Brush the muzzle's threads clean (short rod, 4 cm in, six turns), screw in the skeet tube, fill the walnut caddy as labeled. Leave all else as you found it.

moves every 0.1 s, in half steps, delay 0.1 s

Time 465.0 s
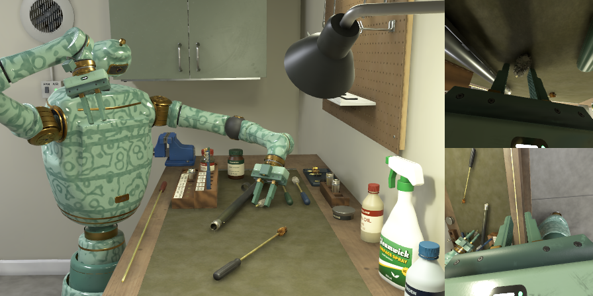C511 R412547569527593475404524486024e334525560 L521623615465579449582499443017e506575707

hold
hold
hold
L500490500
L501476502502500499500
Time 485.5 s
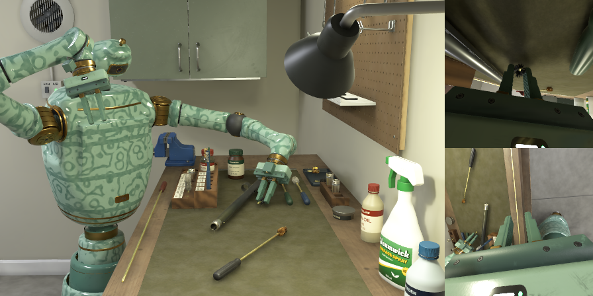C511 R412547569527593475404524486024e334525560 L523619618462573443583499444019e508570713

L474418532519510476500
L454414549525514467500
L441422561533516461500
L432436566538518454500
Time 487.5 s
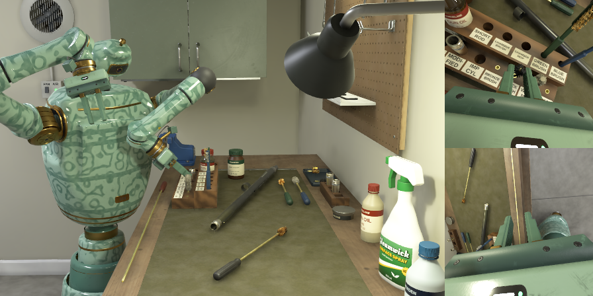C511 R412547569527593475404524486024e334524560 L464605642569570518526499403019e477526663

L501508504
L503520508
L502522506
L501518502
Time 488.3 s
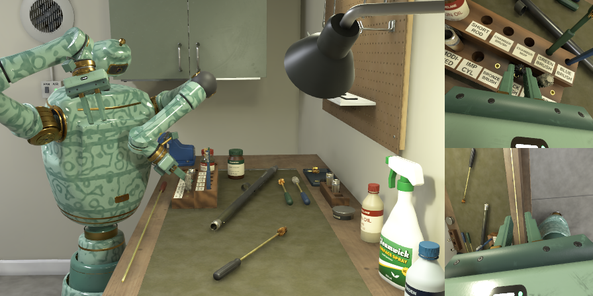C511 R412547569527593475404524486024e334525560 L464610642569570518526499403019e478530662

L502502506
L499502506
hold
L498502504
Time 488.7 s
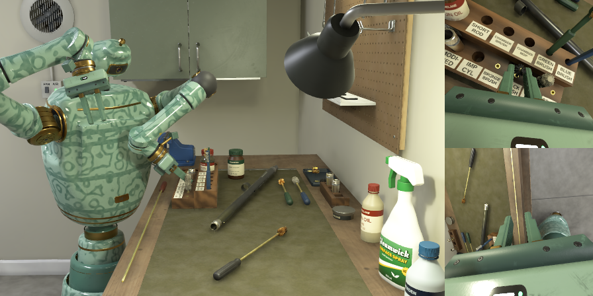C511 R412547569527593475404524486024e334525560 L464610643570569518526499403019e478530662

L497500502
L497500500
hold
L499498498
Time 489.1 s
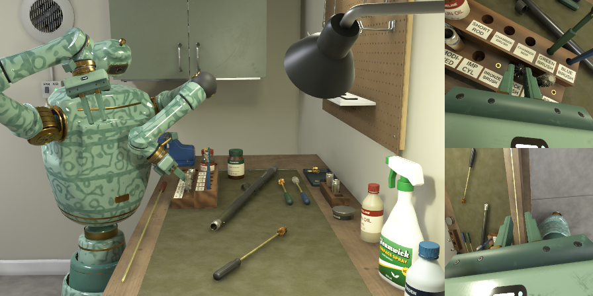C511 R412547569527593475404524486024e334525560 L464611642569570518526499403019e478530662

L500498497
L503500498
L503500500500500500500
L503500500e507506502
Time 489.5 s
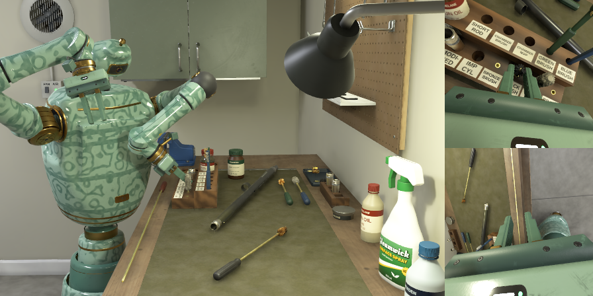C511 R412547569527593475404524486024e334525560 L464611642569570519526500403019e478530662

L501504502
L498506501
L498504501
hold
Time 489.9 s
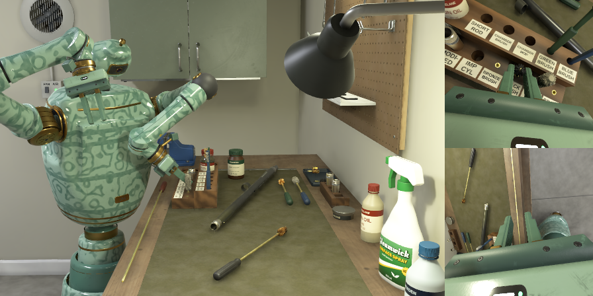C511 R412547569527593475404524486024e334525560 L464612642569570519526500403019e478531662

hold
L500504503
L498508501
hold
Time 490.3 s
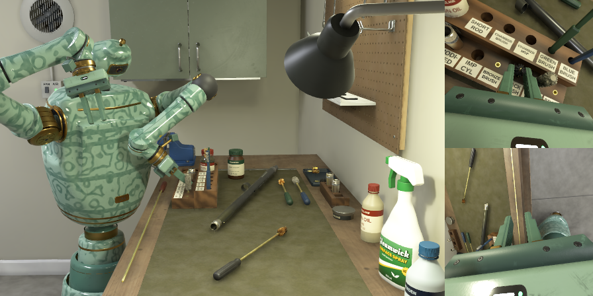C511 R412547569527593475404524486024e334525560 L464613642569570519526500403019e478532661

L500502500500500500512
hold
hold
hold
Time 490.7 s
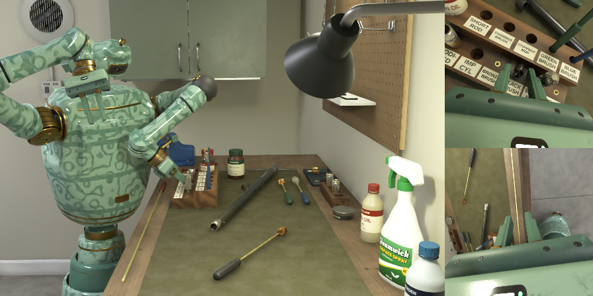C511 R412547569527593475404524486024e334525560 L464613642569570519526500403031e478532661

hold
hold
hold
L492490499
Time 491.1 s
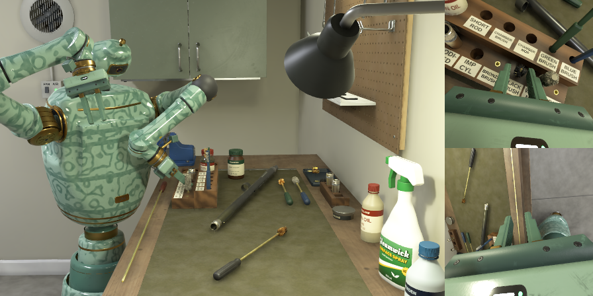C511 R412547569527593475404524486024e334525560 L464613642569570519526500403031e478532661

L482482496
L471470494
L462458493499498498500
L460434493492488499500
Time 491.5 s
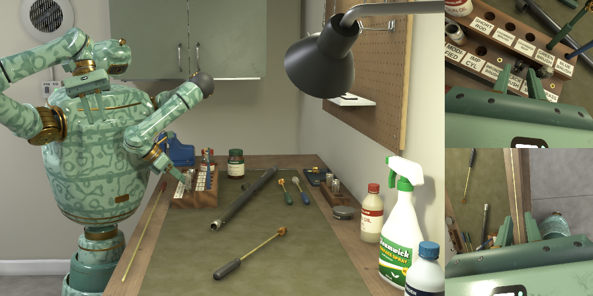C511 R412547569527593475404524486024e334525560 L459607641569569519526499404031e474528660

L468414501483476498503
L518420521475466496500e528454551
L573440541472462496500e565468581
L604462553468456494500
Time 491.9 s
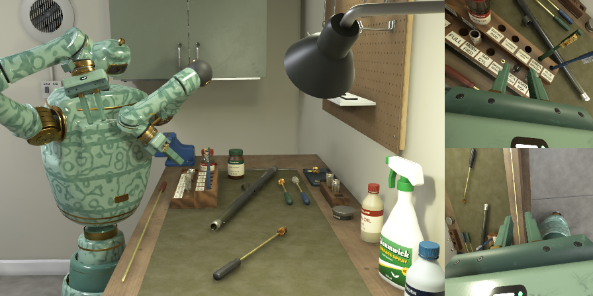C511 R412547569527593475404524486024e334525560 L465590646566572523550480416034e479519670

L610474558467452492500
L602484557466450491500
L595488554463448490500
L591494552463446490500
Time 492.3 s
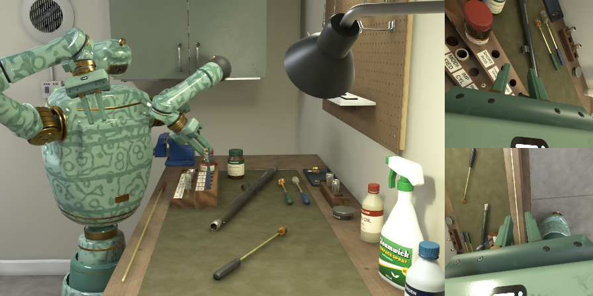C511 R412547569527593475404524486024e334525560 L486586658561574527575458449034e493518694

L588498552464446492500e543526598
L583500548464446492500e537534594
L580500548464446492500
L580502548464446492500
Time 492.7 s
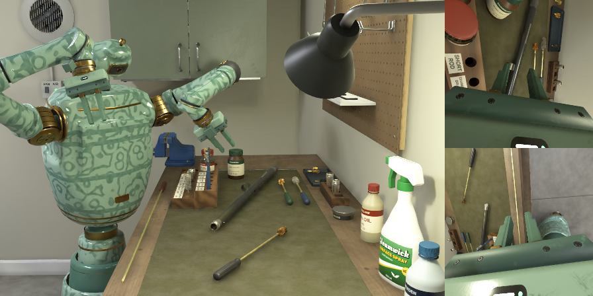C511 R412547569527593475404524486024e334525560 L502586667555578530584446489034e501524715

L580504548464446492500
L577504547464448495500
L580506550462448496500
L583508551461448494500
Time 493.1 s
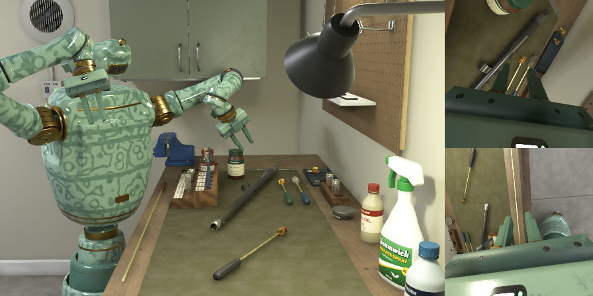C511 R412547569527593475404524486024e334525560 L519587677546584527576447536034e502533734

L585510551461448494500
L591510555461450494500
L596512559459452495500
L598514562461454494500
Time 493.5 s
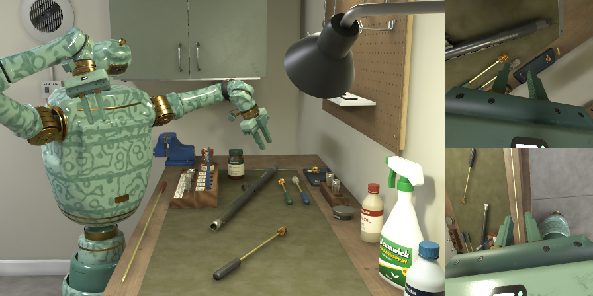C511 R412547569527593475404524486024e334525560 L538589689540590518553461575034e500544750

L602516567462454493500
L603520568465458493500
L600522568468462494500
L600530568471462494500
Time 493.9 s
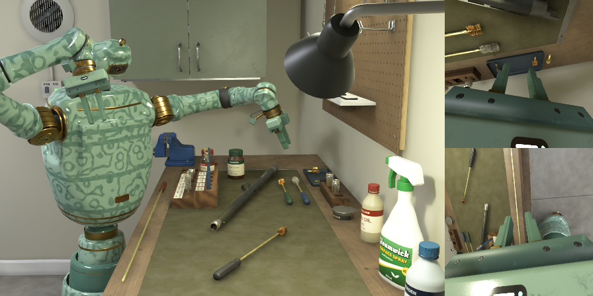C511 R412547569527593475404524486024e334525560 L562594705540592505520485597034e496552759

L596538566474466495500
L577544553478472494500
L555546537484476495500
L529532519490486497500
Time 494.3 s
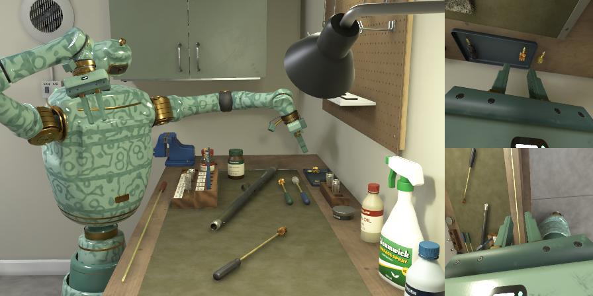C511 R412547569527593475404524486024e334525560 L577604715541591501500499600034e496555760

hold
L500500500500500497500
hold
hold
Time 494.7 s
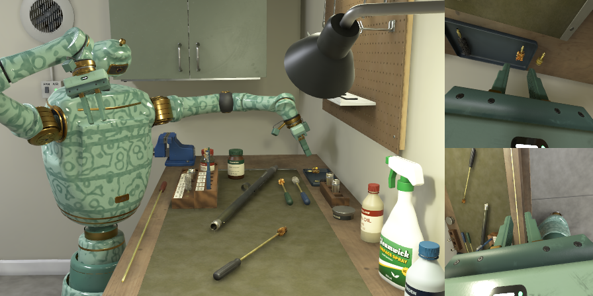C511 R412547569527593475404524486024e334525560 L577604715542591500500500600034e496555760

hold
hold
L513528498
L526554498
L528562501
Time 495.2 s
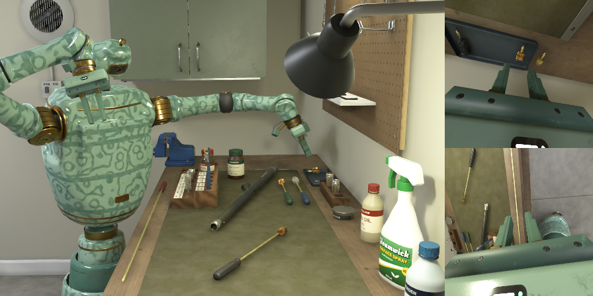C511 R411547569527593475404524486024e334525560 L579608715542591500500500600034e498556757

L524552499
L518540501e512500479
L513528500e508500484
L508514501
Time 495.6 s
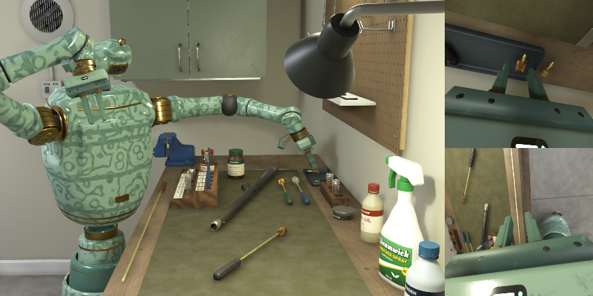C511 R412547569527593475404524486024e334525560 L584619715542591500499500600034e500557753

hold
hold
hold
L500502500
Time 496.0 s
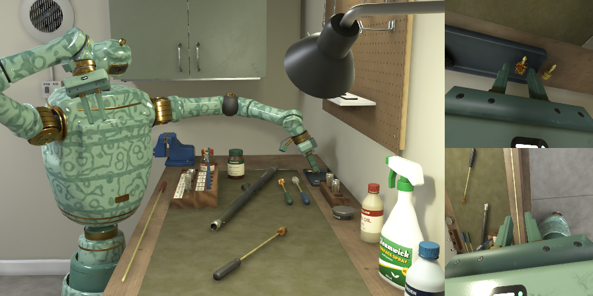C511 R412547569527593475404524486024e334525560 L585620715542591500500500600034e500558752

L503508500
L504508499
L504506499
hold
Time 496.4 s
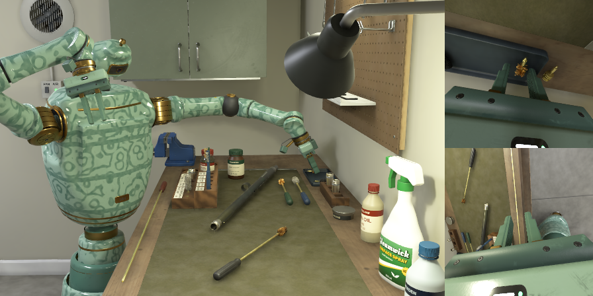C511 R412547569527593475404524486024e334525560 L586622715542591500500500600034e501558751

L500500500
L498500501500500500466
hold
hold
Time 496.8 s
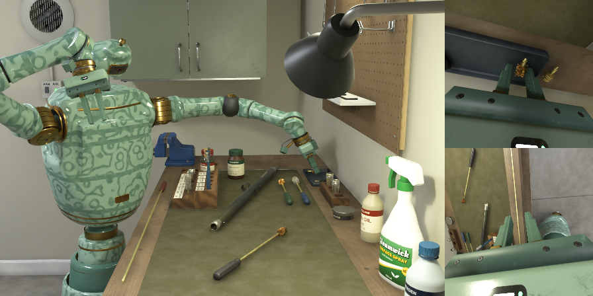C511 R412547569527593475404524486024e334525560 L586623715542591500500500600019e501558751

hold
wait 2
L500488500
L499474498
L490458487500498500500
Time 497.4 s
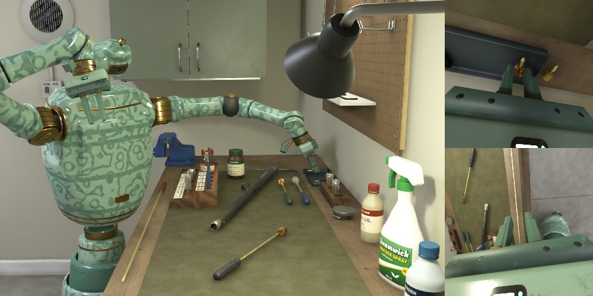C511 R412547569527593475404524486024e334525560 L586620715542591500500500600019e501557752

L477450469500492500500
L460456440500486500500
L444468414500480500500
L437476402500476500500
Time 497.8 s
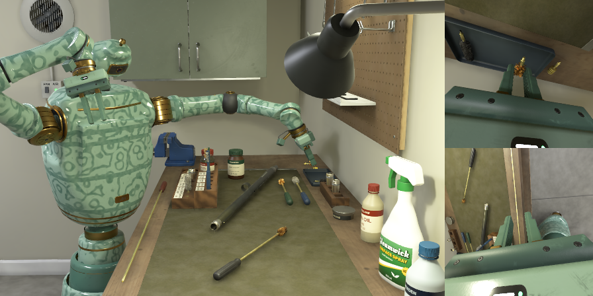C511 R412547569527593475404524486024e334525560 L578611703543590504490500599019e501554750

L435484402500474500500
L433490400501472502500e520480436
L433492400501468502500e520478420
L433494400500464500500e518476410
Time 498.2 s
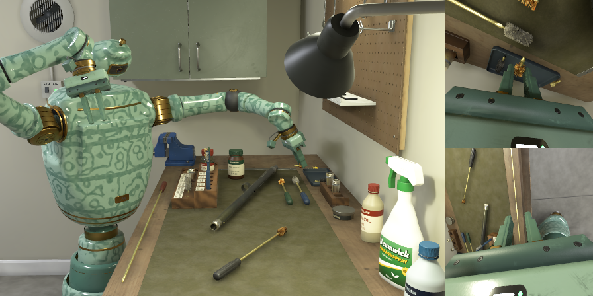C511 R412547569527593475404524486024e334524560 L564608681541590514469499595019e506550736

L432498401498462501500
L433498403498462501500
L432500401498462501500
L433500400500464500500
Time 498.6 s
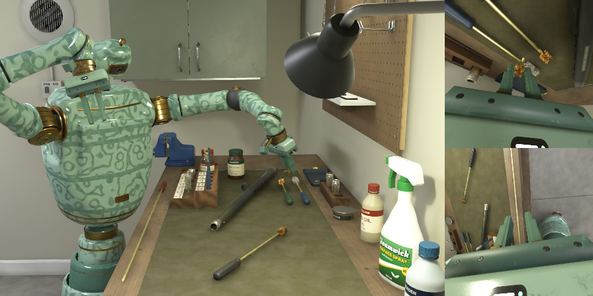C511 R412547569527593475404524486024e334524560 L548608657534591526440500580019e508548715

L432502398500466500500
L433506400497470500500
L433510400497474500500
L435516402497478500500
